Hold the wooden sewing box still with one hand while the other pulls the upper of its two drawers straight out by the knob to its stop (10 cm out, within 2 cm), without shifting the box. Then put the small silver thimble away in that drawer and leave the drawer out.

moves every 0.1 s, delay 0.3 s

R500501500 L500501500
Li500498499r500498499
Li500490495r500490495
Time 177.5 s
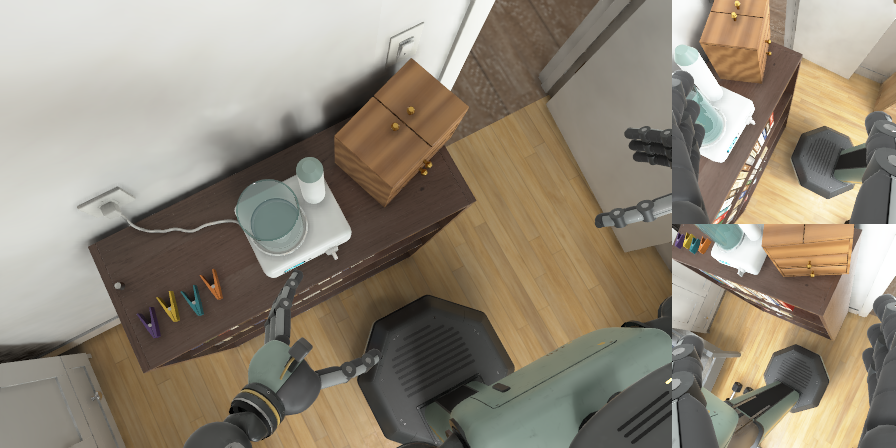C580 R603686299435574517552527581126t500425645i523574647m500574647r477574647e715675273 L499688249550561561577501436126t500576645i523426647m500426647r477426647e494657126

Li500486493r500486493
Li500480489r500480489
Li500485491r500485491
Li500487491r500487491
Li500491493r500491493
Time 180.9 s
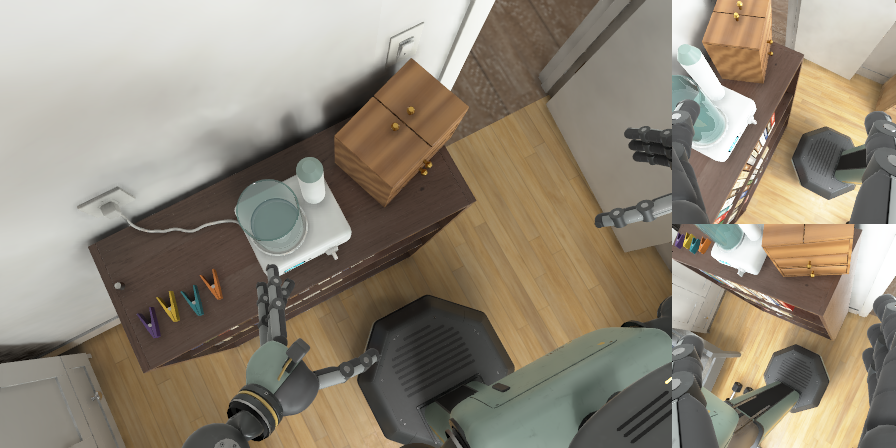C580 R603686299435574517552527581126t500425645i523574647m500574647r477574647e715675273 L499688249550561561577501436126t500576645i523398630m500426647r477398630e457697147

hold
R499501501t500503500i500496500m500496500r500496500 L502502502500499500500t500496500m500504500
R498503503t500507500i500493500m500493500r500493500 L504504507498497499500t500493500m500507500
R496506506499500499500t500510500i500490500m500490500r500490500 L508508515496495499500t500490500m500510500
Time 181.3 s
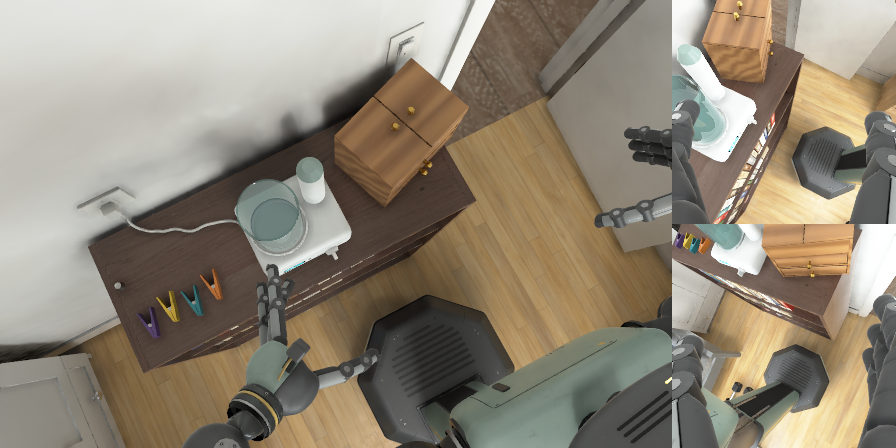C580 R603686299435574517552527581126t500425645i523574647m500574647r477574647e715675273 L499688249550561561577501436126t500576645i523398630m500426647r477398630e456698149

R493509509498500499500t500510500i500490500m500490500r500490500 L513512523494492499500t500490500m500510500
R490511513498500499500t500509499i500490499m500490499r500490499 L516516530492490499500t500491500m500511500e489484531
R489513516497500499500t500507499i500490499m500490499r500490499 L519519535490488498500t500492500m500511500e488478539
R487515518497500499500t500506500i500490500m500490500r500490500 L521520535489486498500t500494500m500511500e490474546
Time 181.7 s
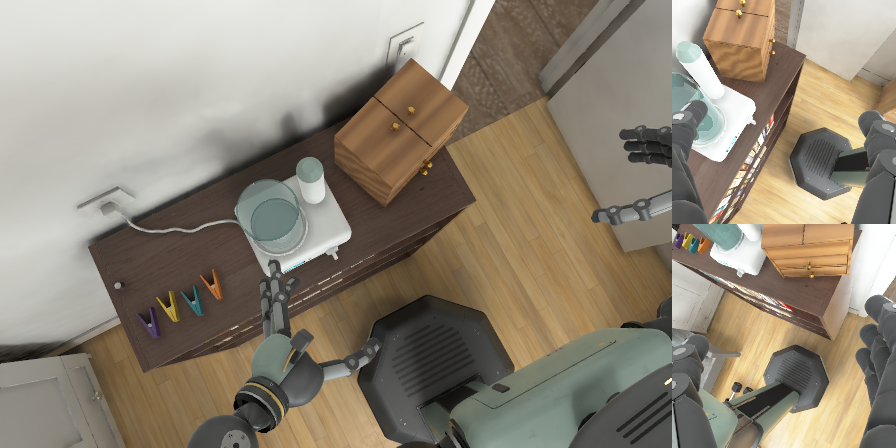C580 R602688301436575517553527581114t500433646i523564647m500564647r477564647e714673273 L501690253547563561581497441114t500567645i523398630m500435647r477398630e453696155

R484516520497500499500t500506500i500489500m500489500r500489500 L521521534489486498500t500494499m500511500
R483517521496500499500t500508500i500494500m500494500r500494500 L521521532490487499500t500494499m500511500
R483518521496500498500t500509500i500495500m500495500r500495500 L520521529490486499500t500493499m500511500e500476551
R482518522496501498500t500509500i500495500m500495500r500495500 L520520527491485498500t500492500m500511500e504477547
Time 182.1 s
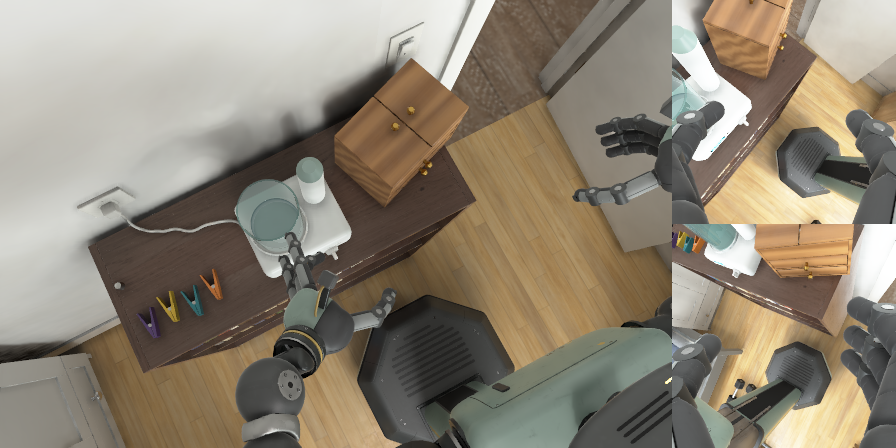C580 R596694308437577513553530579094t500441645i523552647m500552647r477552647e710665275 L509699269537572558590487459092t500558646i523398630m500448647r477398630e448685175

R482517521496501498500t500509500 L520520525494484498500t500491500m500512500e507479543
R483517521496500499500i500495500m500495500r500495500 L520521522497483499500t500491500m500512500e511477538
R483518521496500499500t500498499i500499500m500499500r500499500 L521521520497483500500t500491500m500512500e516470535
R483518521495501498500t500500499 L521521519497483499500t500491500m500505500e521469536
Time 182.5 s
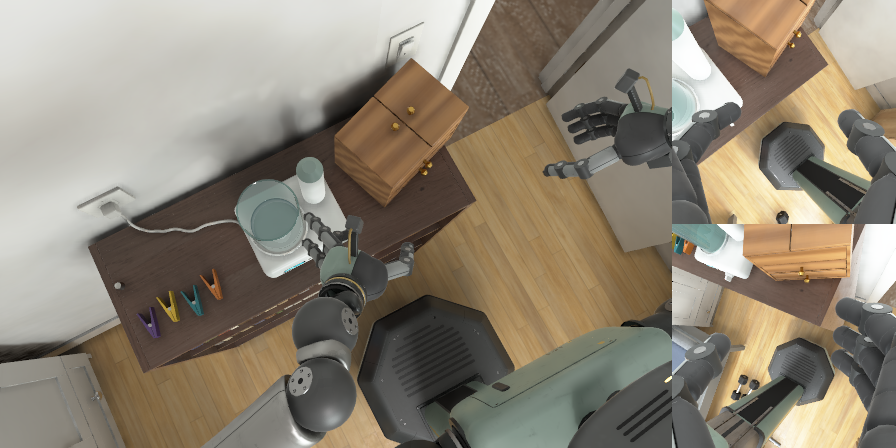C580 R588702318440580508555533577077t500450645i523545647m500545647r477545647e701655280 L517708282526580554596481482072t500551645i523398630m500461647r477398630e450675197

R483517521495501498500t500501500i500499500m500499500r500499500 L520521517497483499500t500491500m500505500e524470537
R482517521496500498500t500514500i500493500m500493500r500493500 L520522516496482499500t500490500e528471540
R482518521496500498500t500502500i500501500m500501500r500501500 L521523517496482499500t500489500e534471540
R483518521495500498500t500501500i500502500m500502500r500502500 L522524517497483499500t500499499m500503499e538474540
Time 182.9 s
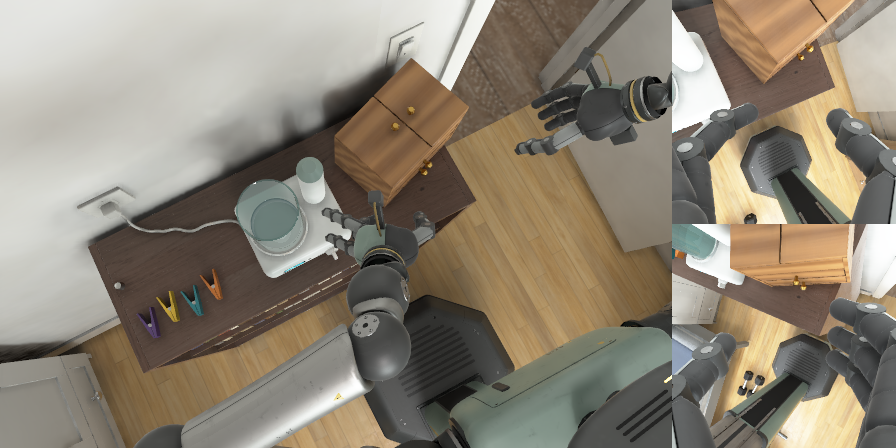C580 R581708326442582503556537574073t500452645i523542647m500542647r477542647e692649286 L524716291513582555598481505052t500542645i523398630m500473647r477398630e455665209

R483517521496501498500t500497500 L523525517497483500500t500492498i500501501m500514496r500501501e543476540
R483517521496501498500 L523526517498483500500t500498500i500499499m500499500r500499499e547482541
R483518521496500498500e471504522 L524528517500482500500t500496501m500496501e548491543
R482517521497500498500e474510525 L524529518501482500500m500494501e553492539
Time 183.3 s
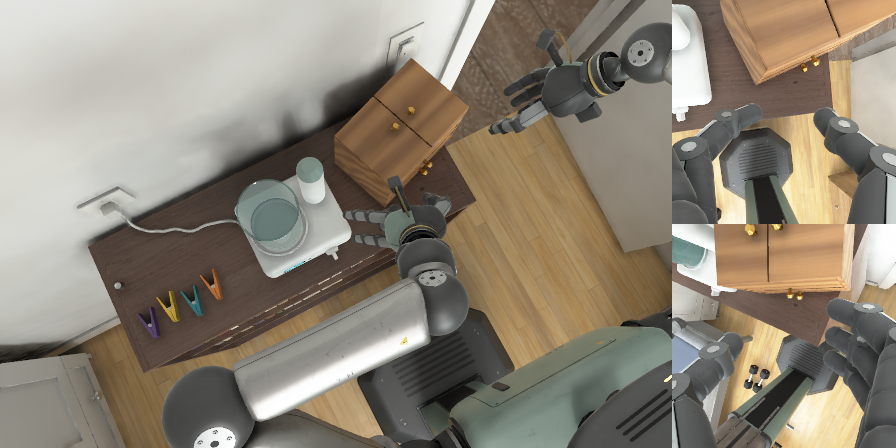C580 R573716336446584496557540571066t500457645i523541647m500541647r477541647e679645296 L533726299499585552593481532040t500533645i523398630m500475647r477398630e470653227

R482517520497501498500e475513524 L525531519502483500500t500497500m500497500e558495536
R484516518497501498500e477514522 L526532518502483500500t500497500i500498498r500498498e557505536
R486515516497501499500e478512518 L527533517502482500500e561508533
R488512514498501499500e480508513 L524531517502484501500e559509525
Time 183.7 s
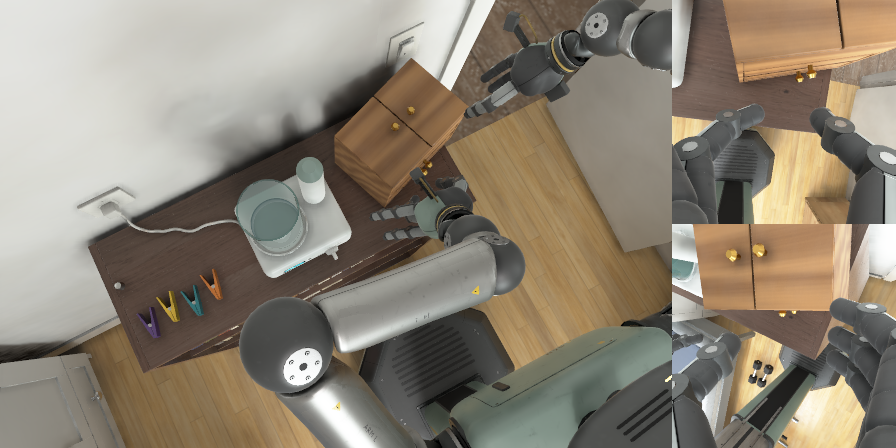C580 R565725347449586491559542568069t500456645i523543647m500543647r477543647e663648308 L544740309483586549579482559036t500529645i523399630m500476646r477399631e499647249

R490509510499500499500 L521527515502487501500e548515521
R492507507499500499500 L516520510501490500500e533516516
R494505504 L510513506501493500500
R496503501 L505508502501496500500
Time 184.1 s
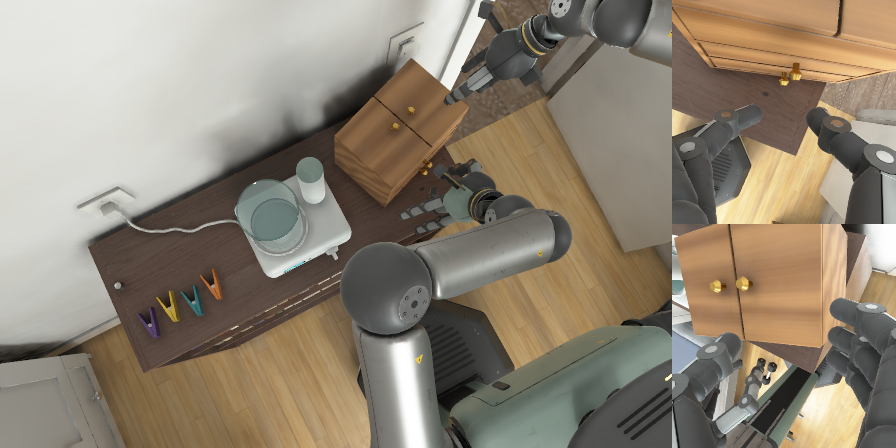C580 R559731355451587488561544566069t500456645i523543647m500543647r477543647e655652314 L554753317470583546562481576034t500527645i523399631m500475646r477399631e523652261

R499501499500500500500
hold
hold
hold
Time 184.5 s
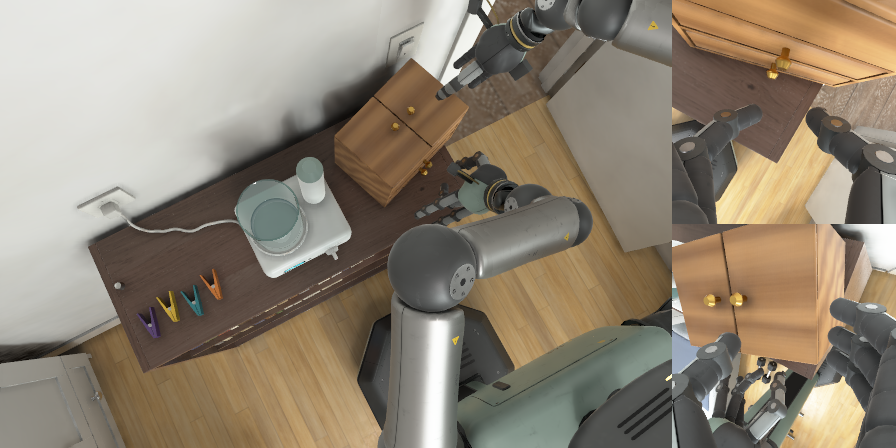C580 R557733357452587487561544566069t500456645i523543647m500543647r477543647e652653315 L558758320465583544555480581034t500527645i523399631m500475646r477399631e530655264

hold
hold
L499501498
R500500497
hold
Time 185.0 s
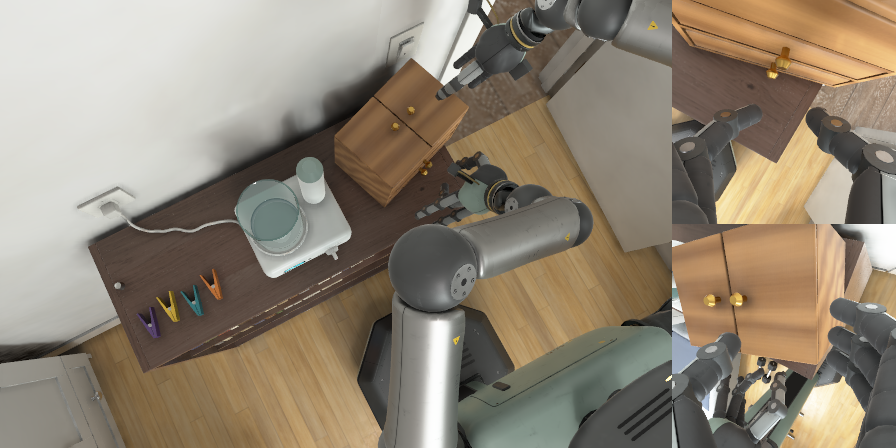C580 R557733357452587487561544566069t500456645i523543647m500543647r477543647e652653315 L558758320466583544555480581034t500527645i523399631m500475646r477399631e530655264

hold
R499502499t500501500i500499500m500499500r500499500 Lt500499500i500498498r500498498
R498507498t500502500 L496502501499500498500t500496500m500503501
R498514496t500506500i500497500m500497500r500497500 L491504504498501496500t500496499i500499499m500504499r500499499
R497522495t500501500i500499500m500499500r500499500 L486507509496501494500t500488496i500501500m500518494r500501500
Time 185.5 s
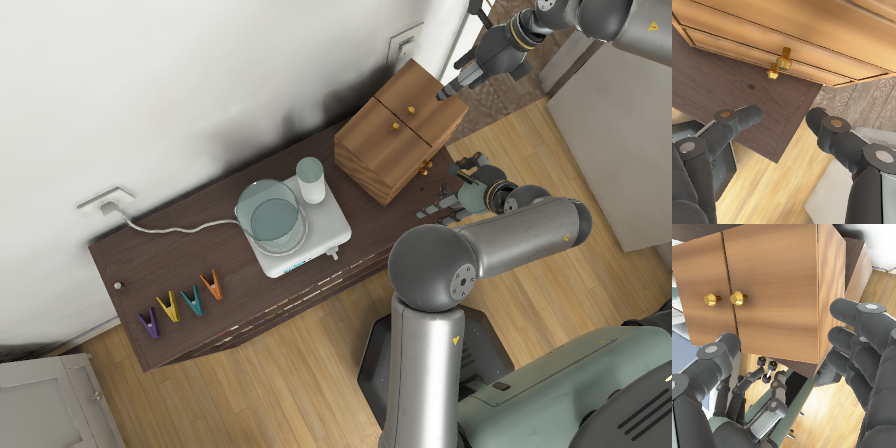C580 R557733357452587487561544566069t500456645i523543647m500543647r477543647e652653315 L558758320466583544555479581034t500527645i523399631m500475646r477399631e529655264

R496528494 L482509512495502493500t500498500i500498498m500502500r500498498
R496526494500501500500 L482510512495502492500t500494499i500498498m500507499r500498498
R497520495 L486509509496501494500t500503502i500497498m500493503r500497498
R498514496 L490506507498501497500t500503501
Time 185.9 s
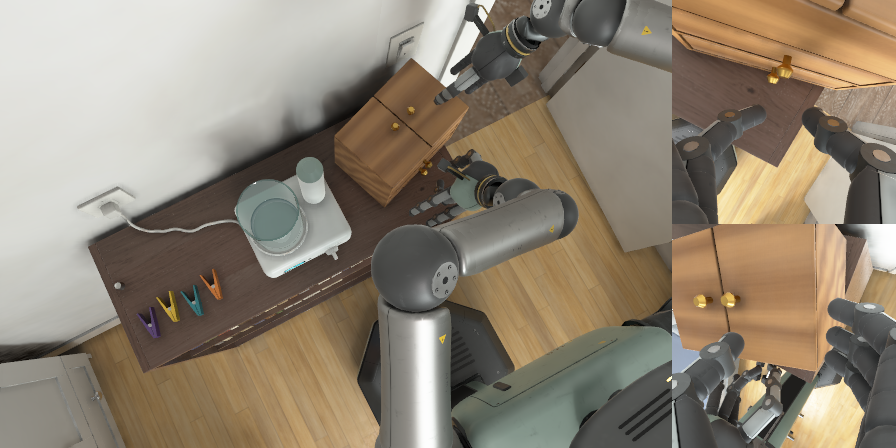C580 R556740355452587487561544566064t500459645i523541647m500541647r477541647e651656317 L554760323472587541554480581017t500520643i523402633m500485644r477402633e519657264

R499511497t500502500i500498500m500498500r500498500 L493505504t500501501i500496496m500498502r500496496
R500506497t500505500i500495500m500495500r500495500 L495505504t500496501m500504501
R500503498t500509500i500491500m500491500r500491500 L495505504t500496500
Rt500511500i500490500m500490500r500494500 L496504502t500495500m500506500
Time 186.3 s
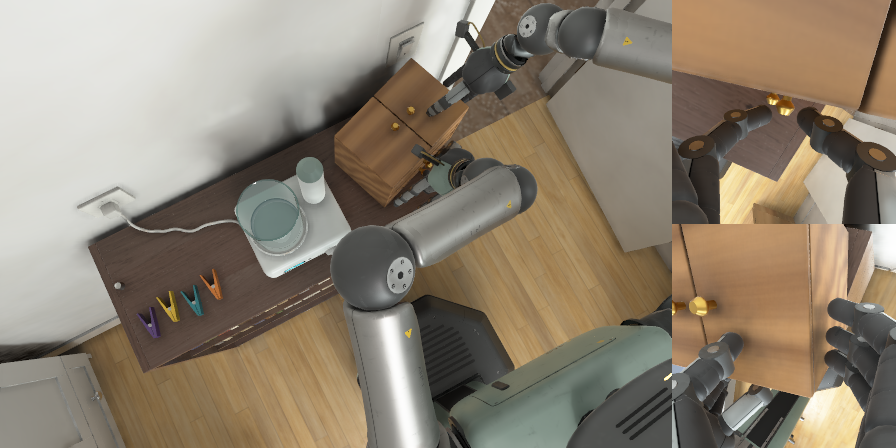C580 R555748354452587487562544565065t500458645i523541647m500541647r477541647e650659319 L548764327479591537555480581023t500521645i523400632m500481646r477400632e512660264

Rt500506500i500499500m500499500r500498500 Lt500495500m500506499
Lm500501499
Rt500505499 Lt500495500
Rt500508499i500499500m500498500r500495500 Lt500495498i500501501m500511496r500501501
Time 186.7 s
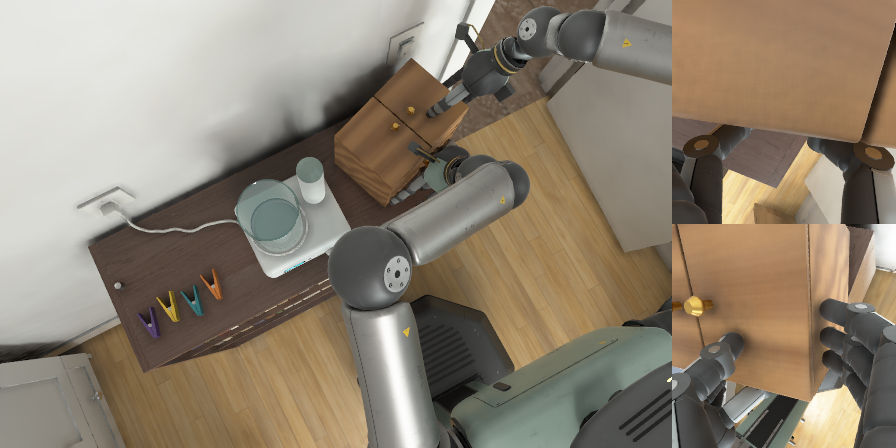C580 R555748354451586487562545565058t500459645i523533647m500535647r477538647e651659319 L547765328479591537555480581015t500517645i523398629m500485647r477398629e512661265

L496501500t500484492i500504503m500529486r500504503
Lt500474485i500506505m500542473r500506505
Rt500507499 Lt500471482i500506505m500544469r500506505
Li500506505r500506505
Li500506505r500506505
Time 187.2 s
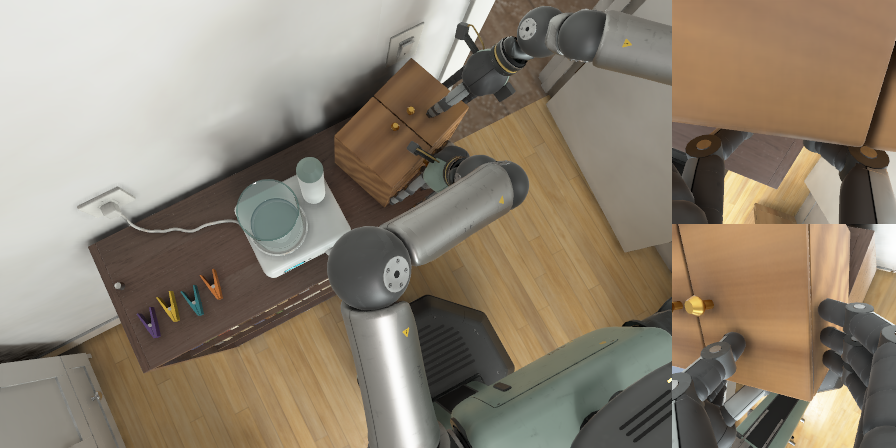C580 R555748354451586487561545565059t500460645i523534647m500536647r477539647e651659319 L547765328480591537555480581009t500514644i523400631m500487646r477400631e511661265

Lt500473484i500507505r500507504
Li500507504r500507504
L498500499i500507504r500507504
L501500496501499500500i500507504r500507504
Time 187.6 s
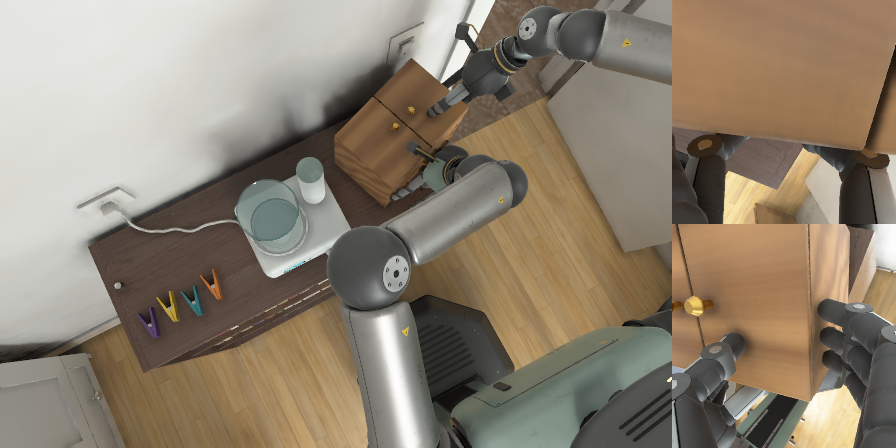C580 R555748354451586487561545565058t500460645i523534647m500536647r477538647e651659319 L547765329480591537555480581008t500513644i523406636m500488646r477407637e511662265

L506500491
L514500484i500507504r500506503
L520500478500500500500i500507504m500542470r500506503
L523500476
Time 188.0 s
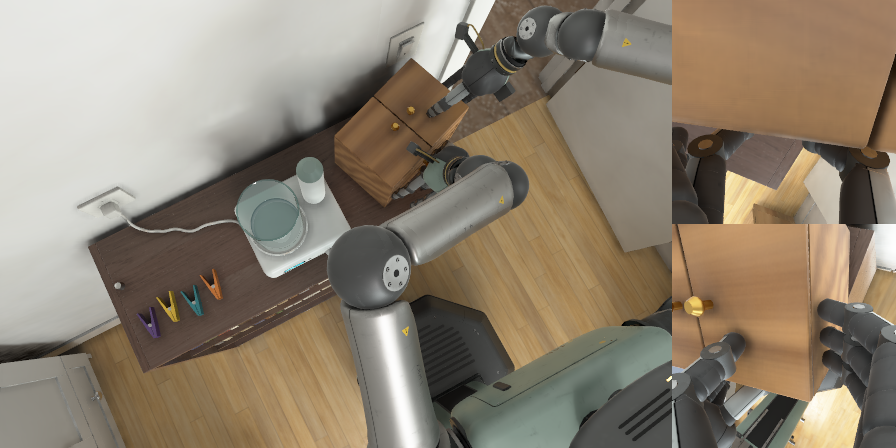C580 R555748354451586487561545565058t500460645i523534647m500536647r477538647e651659319 L547765328479591537555479581008t500513644i523411639m500488646r477416642e512662265

L523500476i500507504
L522500477
L521500478e515495499
L517500481i500507504
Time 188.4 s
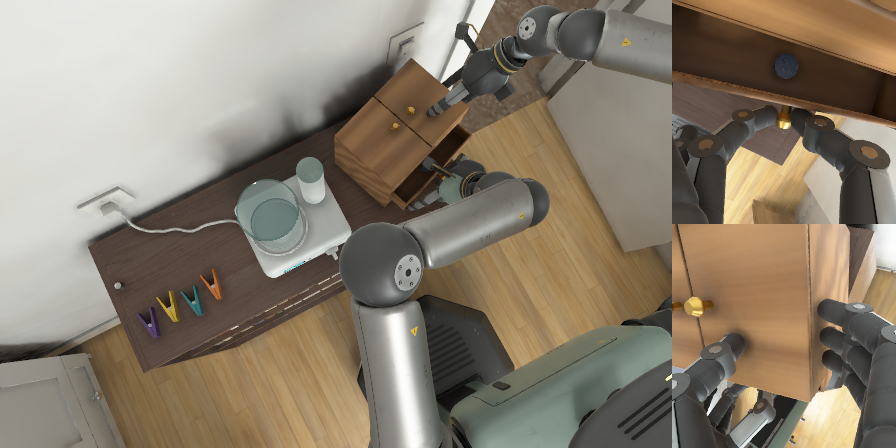C580 R555748354451586487561545565058t500460645i523534647m500536647r477538647e651659319 L555766321479591537554479582008t500513644i523414641m500488646r477421645e515661265

L512500485
L509500489
L508500491t500472483i500505502
L506500494
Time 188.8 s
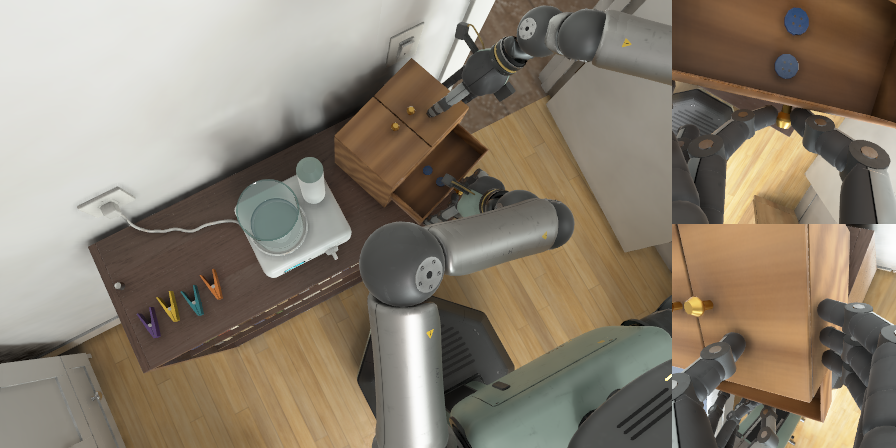C580 R555748354451586487561545565058t500460645i523534647m500536647r477538647e651659319 L563766314479590537554480582008t500513644i523416642m500488646r477422645e521659265

hold
Li500506503
hold
Rt500507500m500498500 Lt500478489i500504502m500534480
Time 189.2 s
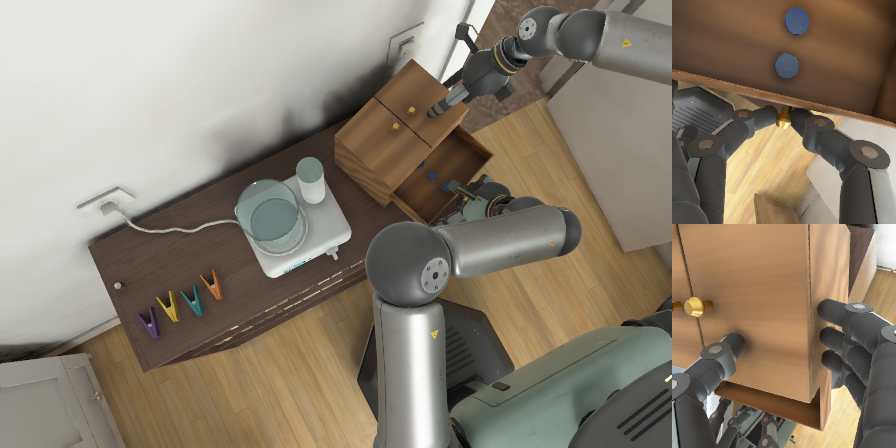C580 R555748354451586487561545565058t500460644i523534647m500536647r477538647e651659319 L565766311479591537554480582008t500513644i523417642m500488646r477422645e523659266

Rt500505500i500502500m500499500r500497500 Lt500492497i500501501m500513495
Rt500501501i500505500m500503500r500501500 Lt500501500i500500499m500500501
Rt500498501i500507500m500505500r500503500 Li500501500m500500499
Rt500498500m500505500 Lt500501499i500501500m500500499
Rt500498500 Lm500500499
L500500498t500502499m500499499
Rt500499500 Lt500503500i500500501m500498499
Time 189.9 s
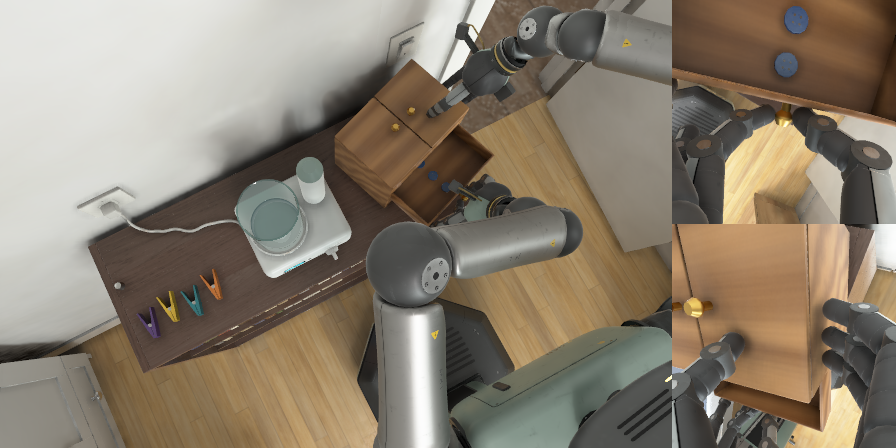C580 R555748354451586487561545565062t500459645i523538647m500538647r477539647e651659319 L565765311479591537554479582013t500516644i523417642m500485647r477422645e523659266

hold
Lt500501500m500499500
Lt500499500i500501500
Lt500499500
Li500499499
Rt500501501 Li500500499
hold
R500501498t500499501i500503500m500502500r500502500 L500500498t500502500i500497498m500498500r500496498
R501497499t500495501i500506500m500506500r500506500 L501495497499500499500t500507501i500492496m500494501r500487493
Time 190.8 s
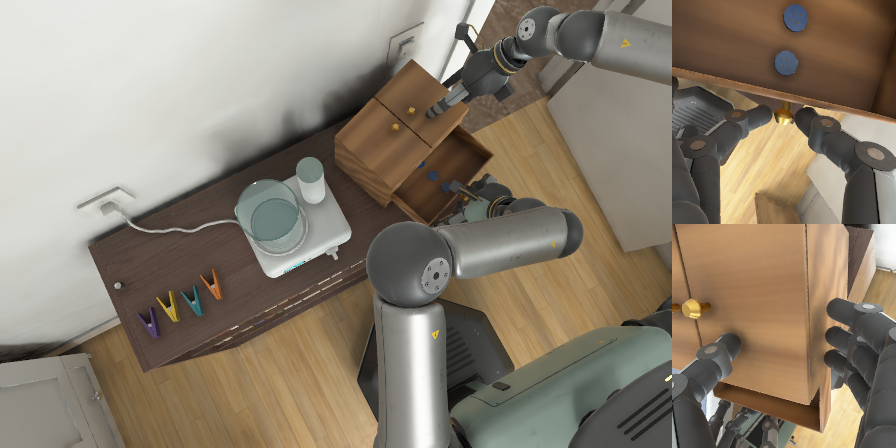C580 R555749354451586487562544565066t500456645i523540647m500541647r477541647e651659319 L566765311479590537554479581017t500518644i523417642m500483646r477422645e523659266

R504491500t500490500i500509500m500509500r500509500 L502488494499501498500t500511501i500486492m500490501r500486492
R509481501t500490500i500508500m500508500r500508500 L496479488498501498500t500510501m500491500r500487492
R516475501t500495499 L487474482496500499500i500490493m500494500r500489492
R526473498e523491489 L475472477495500500500i500493494r500491493
R535474496 L466473474495500500500r500493495
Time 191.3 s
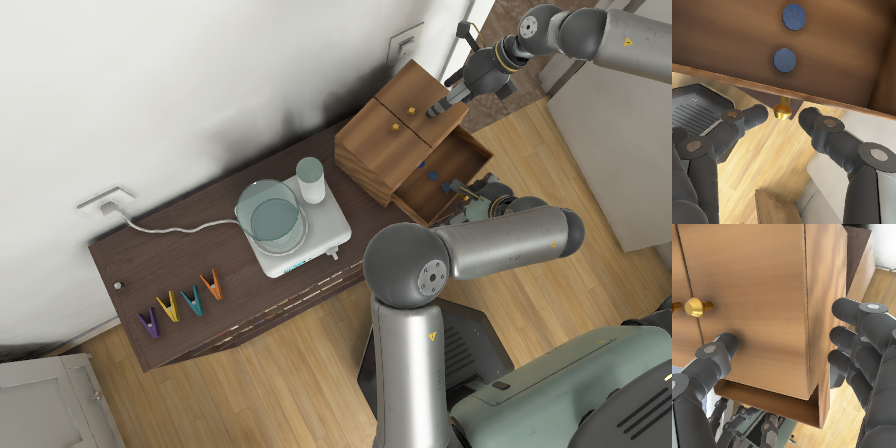C580 R556747355452587487562544565075t500453646i523545647m500545647r477545647e651658319 L566763310481591536555479581027t500522644i523409638m500478647r477412640e522658264

R539474495 L461474473495500500500r500495497
R538477495 L461476473494500501500i500496496r500497498e463484469
R534480495 L459478474494500501500i500496496e469480463
R528483495 L457482475493500501500e472480459
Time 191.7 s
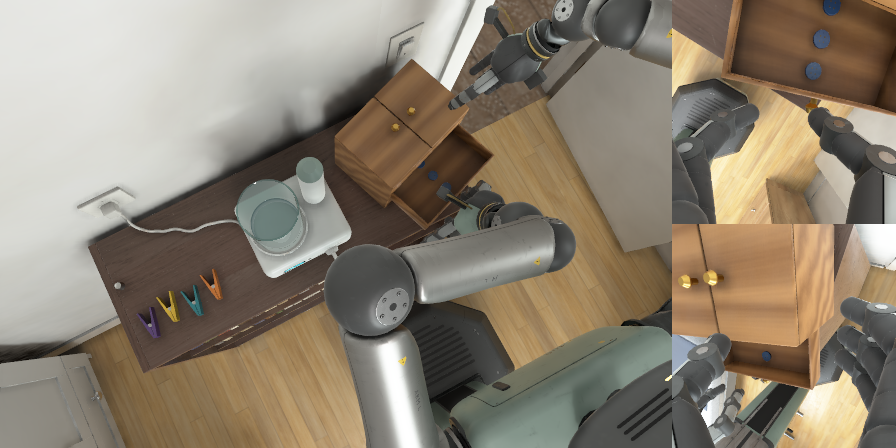C580 R567735355452587487562544565085t500448645i523550647m500550647r477550647e661654313 L556751301482594530554484582038t500529645i523400632m500473647r477400631e509650256

R520488496 L455487475494500501500e470488461
R512493498 L452491476495500501500e466497464
R505497499 L450496478497500502500e466503466
L450500479i500496496e467506465
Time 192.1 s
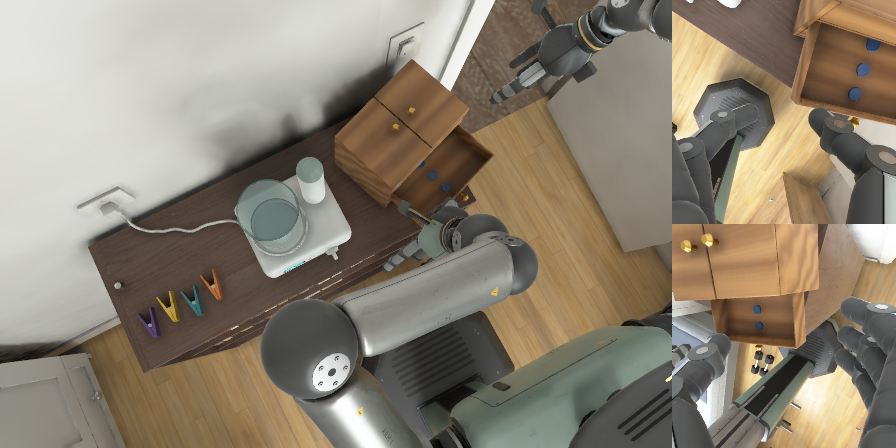C580 R583725353452587487562544565085t500448645i523550647m500550647r477550647e674651305 L536740288481596521554493584039t500529645i523402633m500472647r477398629e490641236

L451504480499501502500e468510465
L450506480e469514465
L450509482500500502500e470517466
L451511483500500502500i500496496e473520468
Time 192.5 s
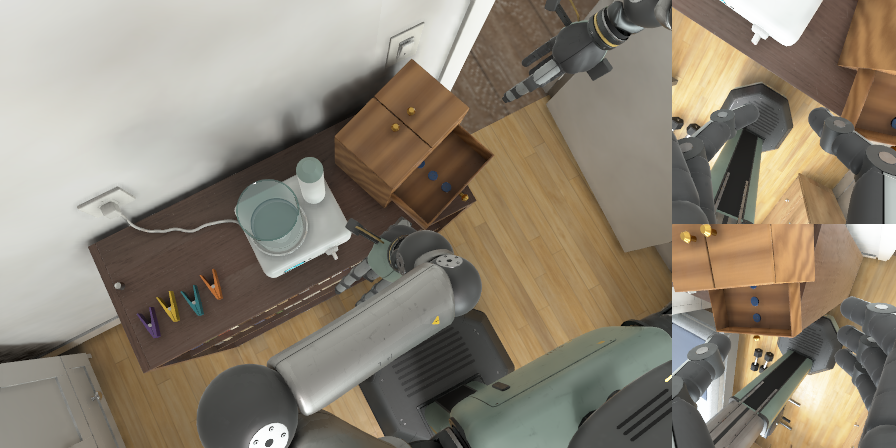C580 R585724353452587487562544565085t500448645i523550647m500550647r477550647e675651304 L517738280480596517555496584039t500529645i523402633m500472647r477397629e478642224

L450513484500501503500e475522468
L450514485500501503500i500494494e478523468
L451514487e482524470
L450514489499500502500
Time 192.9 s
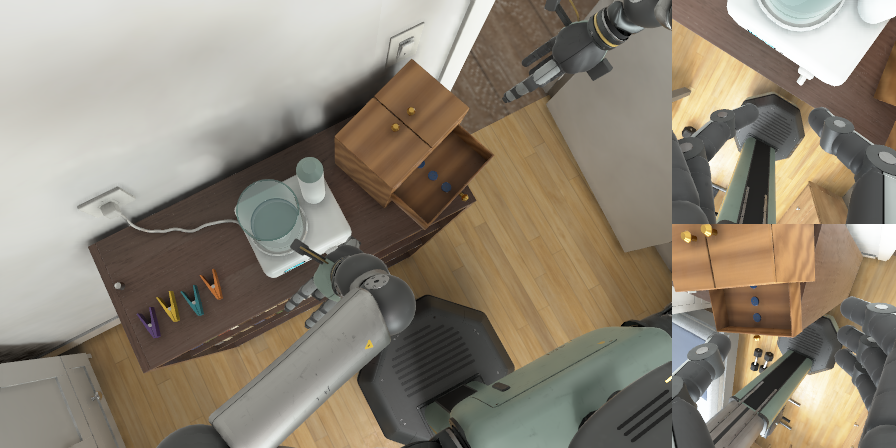C580 R585724353452587487562544565085t500448645i523550647m500550647r477550647e675651304 L493742271478596516556498583039t500529645i523402633m500472647r477397629e462653204

L449515490499500503500i500496496
L449515492500501503500
L449515493500500503500
L449515494500500503500
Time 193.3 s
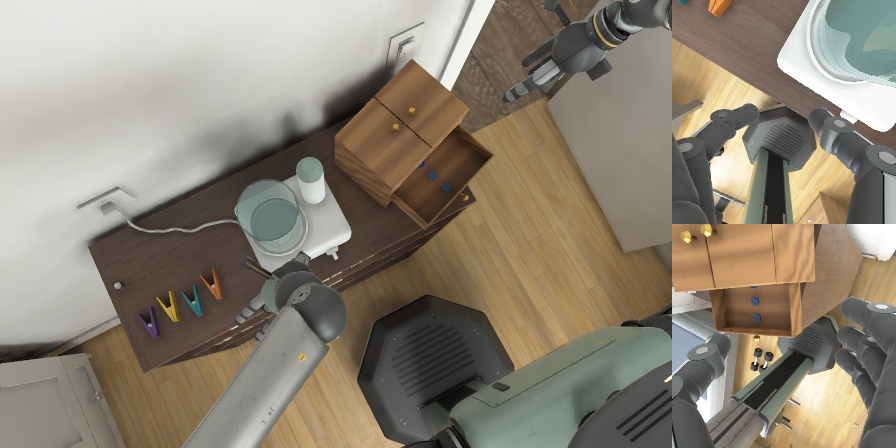C580 R585724353452587487562544565085t500448645i523550647m500550647r477550647e675651304 L470748266476596515557501582039t500529645i523401632m500472647r477397629e454664191

L449515496501500504500
L449515497501499504500i500496496
L449515498501498503500
L449515500501499503500
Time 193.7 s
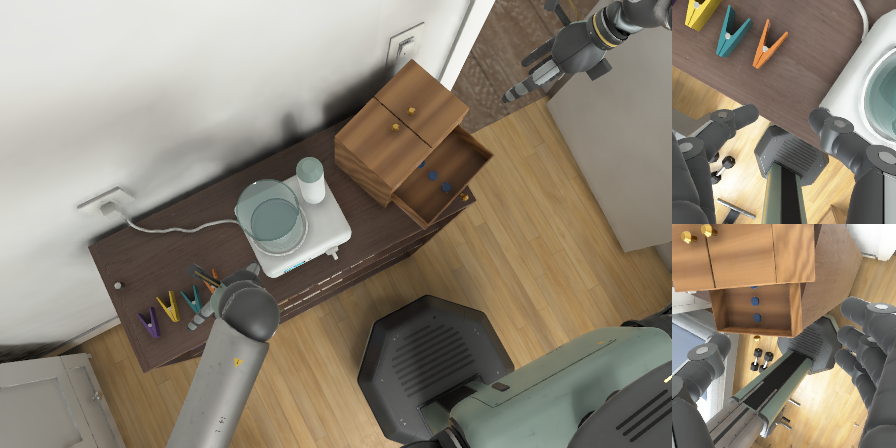C580 R585724353452587487562544565085t500448645i523550647m500550647r477550647e675651304 L451754263474595515558503582039t500529645i523401633m500472647r477397629e450673184

L449515501501499504500i500496496e496517498
L449515501501499504500e495520502
L449515502501499503500e496517504
L451515503502499503500i500496496e497512508
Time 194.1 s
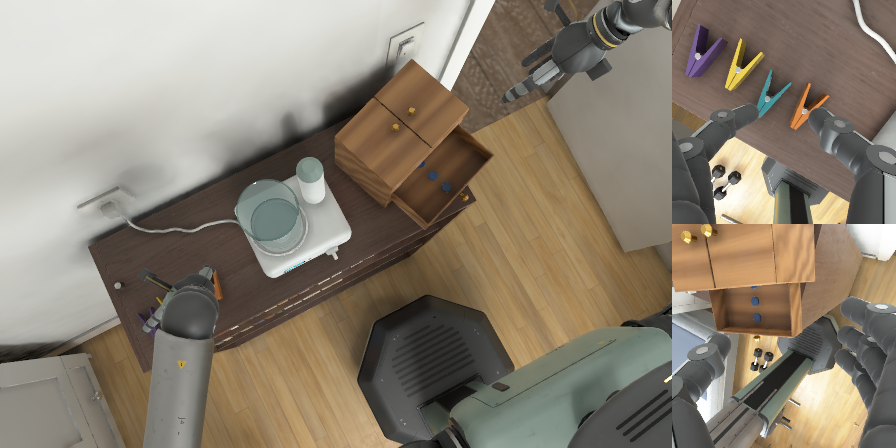C580 R585724353452587487562544565085t500448645i523550647m500550647r477550647e675651304 L428761262471594515557504582039t500529645i523402633m500472647r477397629e448681180

L456513504501499503500e497512511
L464510504501500503500e497511512
L475508503501500502500i500494494
L484505503
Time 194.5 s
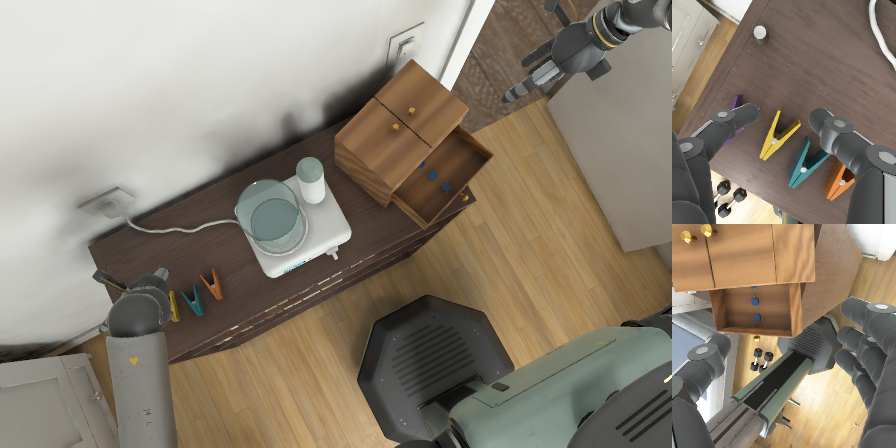C580 R585724353452587487562544565085t500448645i523550647m500550647r477550647e675651304 L405768263467593516556505583039t500529645i523402633m500472647r477397629e447688181

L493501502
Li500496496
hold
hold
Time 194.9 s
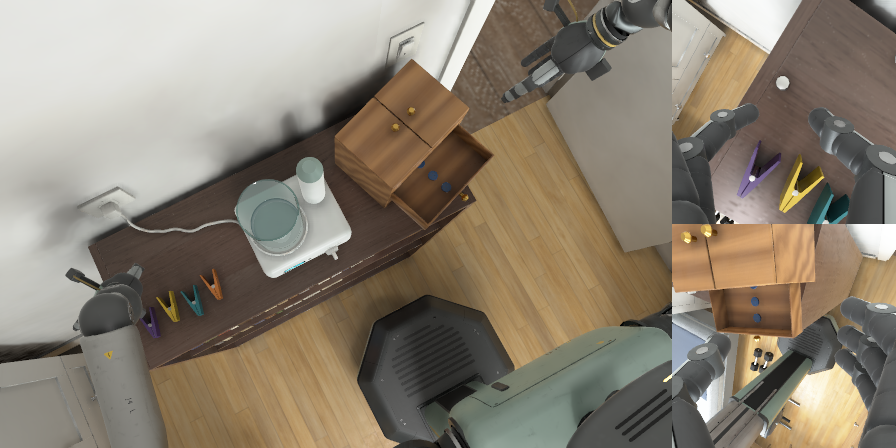C580 R585724353452587487562544565085t500448645i523550647m500550647r477550647e675651304 L392772264465592517555506583039t500529645i523401632m500472647r477397629e446691186

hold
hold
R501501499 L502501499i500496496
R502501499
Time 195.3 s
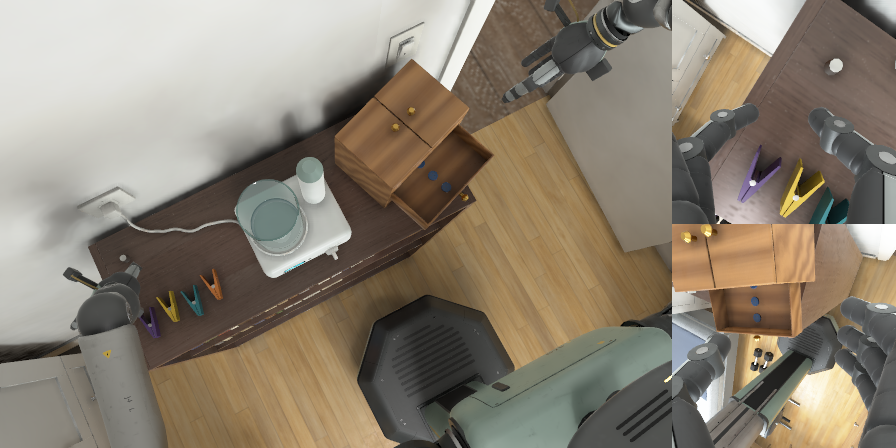C580 R585724353452587487562544565085t500448645i523550647m500550647r477550647e675651304 L392772264465592517555506583039t500529645i523401633m500472647r477397629e446691186

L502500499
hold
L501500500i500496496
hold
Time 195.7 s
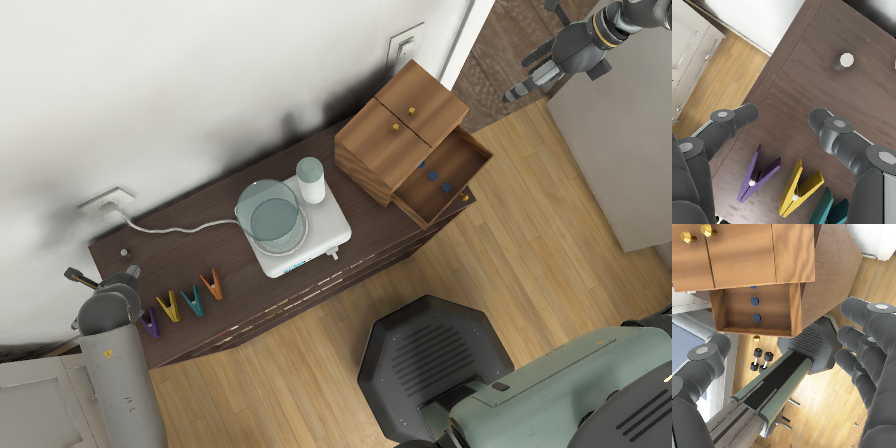C580 R585724353452587487562544565085t500448645i523550647m500550647r477550647e675651304 L393772264465592517555506583039t500529645i523402633m500472647r477397629e446691186

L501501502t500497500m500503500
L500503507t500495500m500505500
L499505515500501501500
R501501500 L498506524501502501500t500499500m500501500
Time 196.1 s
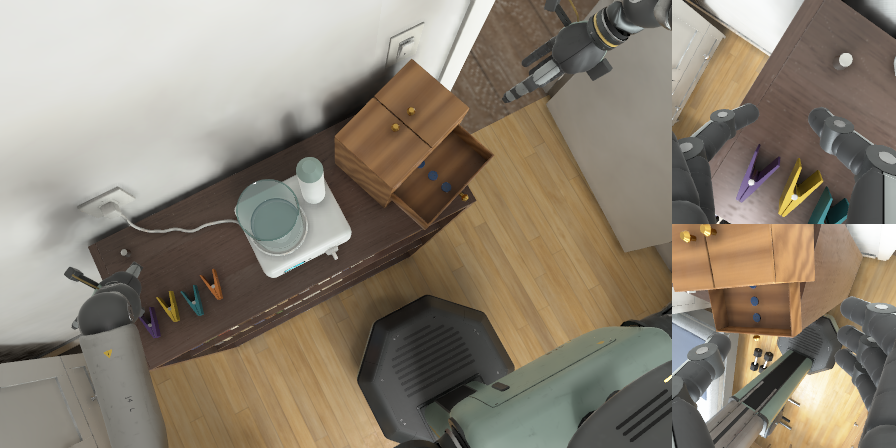C580 R585724353452587487562544565085t500448645i523550647m500550647r477550647e675651304 L393772265465592517555506583038t500529645i523402633m500473647r477397629e446691186

L498507529501503501500t500493498i500497497m500511497r500501501
L498508530500503501500t500499500i500495496m500501500r500500499
L498510524500502501500t500496499m500505499r500501500
L499511515t500490497i500498498m500513495r500503502
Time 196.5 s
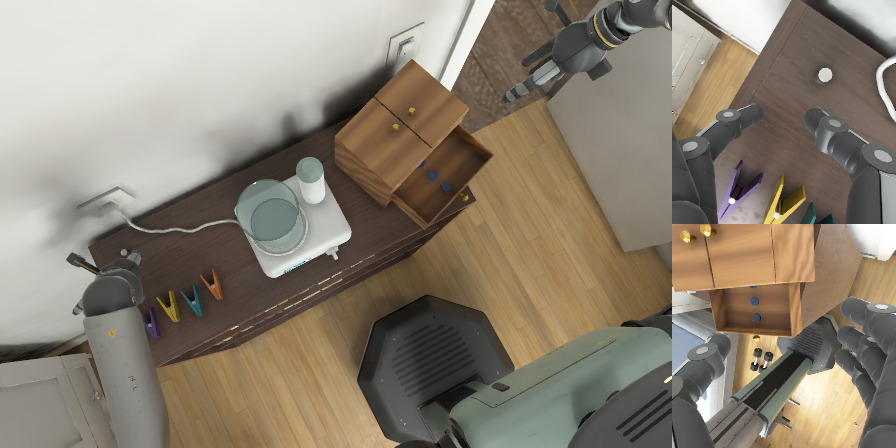C580 R585724353452587487562544565085t500448645i523550647m500550647r477550647e675651304 L392774273464592518557506582030t500525645i523402633m500477646r477397629e446691192

L499513507t500500501i500497497m500501500r500498498
L498515503i500497497m500495502
L498515501i500496496r500496496
L499513501r500496496
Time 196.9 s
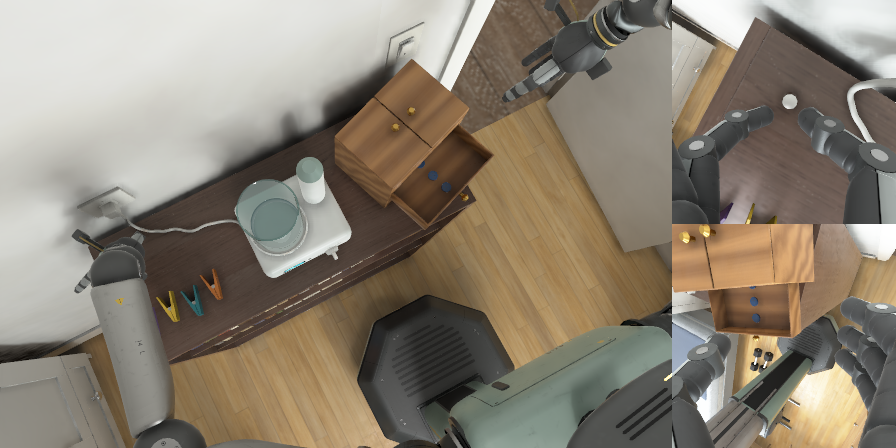C580 R585724353452587487562544565085t500448645i523550647m500550647r477550647e675651304 L391779283464591519559507581012t500518643i523401633m500488643r477403634e447692205

L500509501
Lr500496497
L501500499
hold
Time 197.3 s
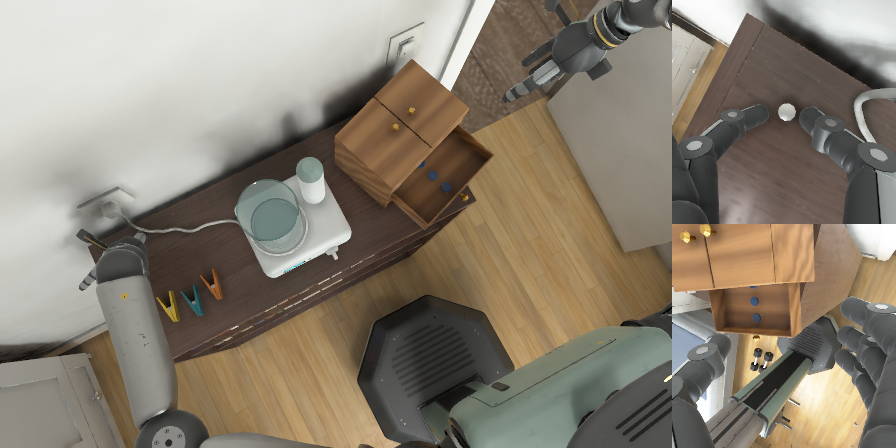C580 R585724353452587487562544565085t500448645i523550647m500550647r477550647e675651304 L390785284464591519559507581024t500522645i523401633m500480646r477403634e447695207

Lr500496496
L500500499500501500500
L499500500r500496497
Lt500496500m500503500r500497497
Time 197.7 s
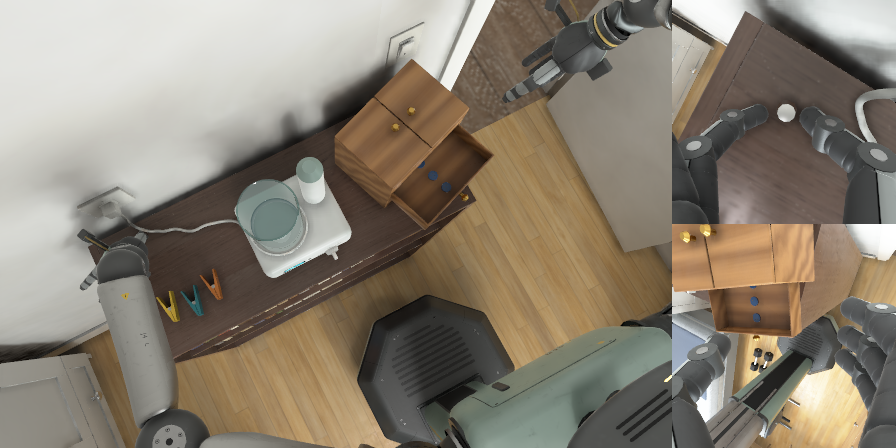C580 R585724353452587487562544565085t500448645i523550647m500550647r477550647e675651304 L390785284464591519559507581025t500522645i523402633m500480646r477400632e447695207

Lt500495500m500505500r500497497
Lt500495500
Lt500495500m500505500
Lt500495500m500505500
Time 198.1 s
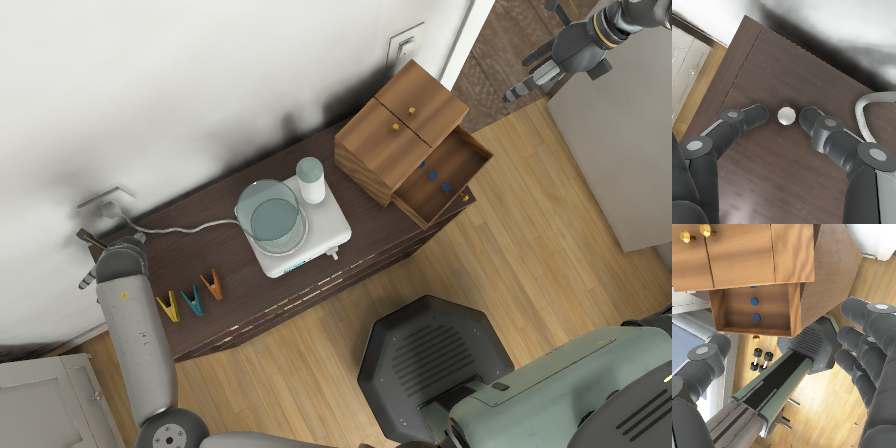C580 R585724353452587487562544565085t500448645i523550647m500550647r477550647e675651304 L389784284464591519560507580022t500521645i523402633m500481646r477399630e447695207

Lt500495500m500505500
Lt500499499m500502499
Lt500496498i500497498m500507497r500503502
Lt500494497i500501501m500510495r500506505
Li500505504m500509496r500506505
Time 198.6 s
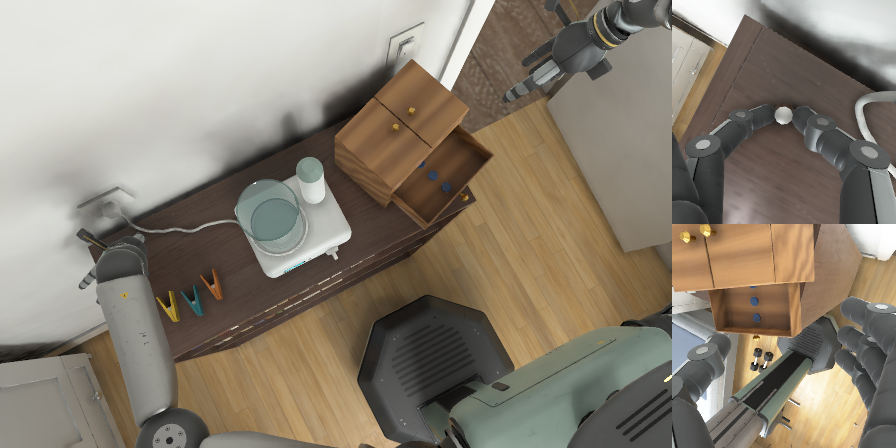C580 R585724353452587487562544565085t500448645i523550647m500550647r477550647e675651304 L389784284464591519560507580012t500516645i523402633m500486647r477398629e447695207

Lt500493498i500507506m500509497r500506505
Li500507505r500506505
Li500506504r500507505
Lr500507504
Lm500510496r500507504
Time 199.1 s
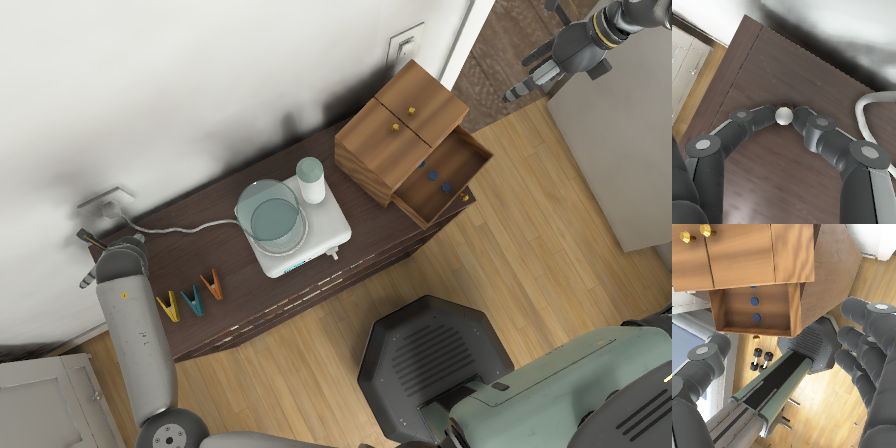C580 R585724353452587487562544565085t500448645i523550647m500550647r477550647e675651304 L389785284464591519560507580011t500515645i523405636m500487646r477404634e447695207

Lr500507504
Lr500507504
Li500496498r500507504
Lr500506503
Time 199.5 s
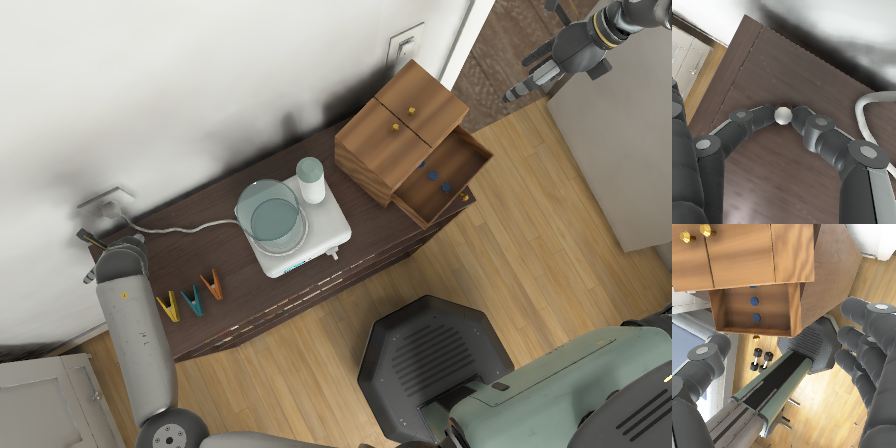C580 R585724353452587487562544565085t500448645i523550647m500550647r477550647e675651304 L389785284464591519560507580011t500514645i523415642m500486646r477412640e447695207

hold
hold
L501493499i500501500
L502485499
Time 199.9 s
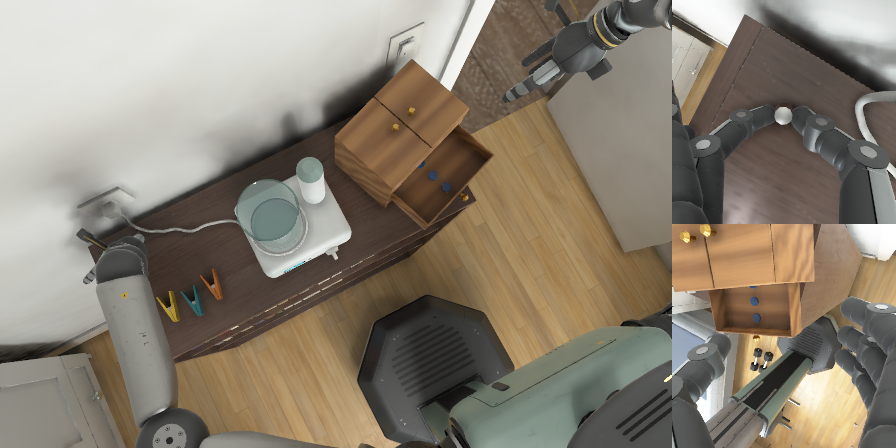C580 R585724353452587487562544565085t500448645i523550647m500550647r477550647e675651304 L389785284464591519560507580010t500514645i523413641m500486646r477420644e447695207

L505474499i500502501r500501500
L510466498i500504502
L519459498i500505503
L527457498500500501500e502479487
